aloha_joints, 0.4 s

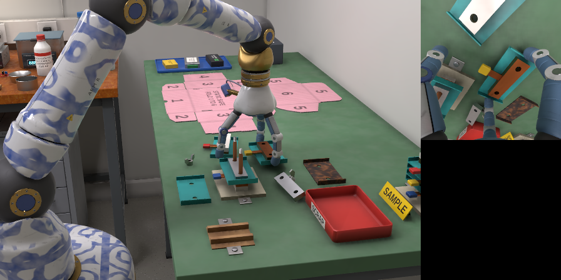R joints -19 29 14 85 -7 67 31, 505 240 882, 0 0 -100, 100 4 0, 120, tips 0 -77 147, 57 28 148, -57 28 148. Torso joints 392. Base. Camera 253 -830 1362, 13 91 -38, 99 -15 -2
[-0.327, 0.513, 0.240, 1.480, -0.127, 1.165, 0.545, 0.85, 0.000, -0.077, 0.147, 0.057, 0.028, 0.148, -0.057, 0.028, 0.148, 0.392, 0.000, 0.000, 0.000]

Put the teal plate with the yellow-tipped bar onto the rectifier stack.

[-0.294, 0.372, 0.244, 1.419, -0.089, 1.362, 0.507, 0.74, 0.000, -0.078, 0.147, 0.037, 0.024, 0.149, -0.036, 0.024, 0.149, 0.392, 0.000, 0.000, 0.000]
